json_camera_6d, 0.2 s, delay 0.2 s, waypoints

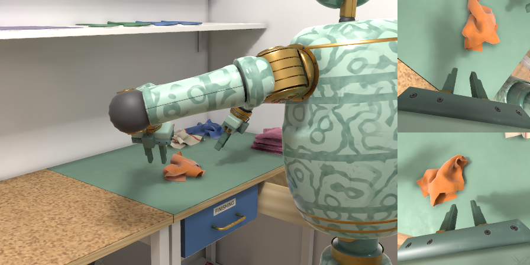R 71 41 1593, -47 80 36, 32 -23 92, 32. L -122 76 1398, 9 78 62, 98 6 -21, 30. Base. Camera 1312, 0 -97 -24
{"right": {"position": [0.071, 0.041, 1.593], "rotation": [-0.821, -0.551, 0.147, 0.318, -0.229, 0.920], "gripper": 0.032}, "left": {"position": [-0.122, 0.076, 1.398], "rotation": [0.201, -0.623, 0.756, 0.976, 0.056, -0.212], "gripper": 0.030}, "base": [0.000, 0.000, 0.000]}

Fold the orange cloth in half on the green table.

{"right": {"position": [0.049, 0.056, 1.583], "rotation": [-0.838, -0.537, 0.093, 0.254, -0.233, 0.939], "gripper": 0.032}, "left": {"position": [-0.121, 0.076, 1.398], "rotation": [0.209, -0.621, 0.756, 0.973, 0.060, -0.221], "gripper": 0.030}, "base": [-0.001, 0.000, 0.001]}
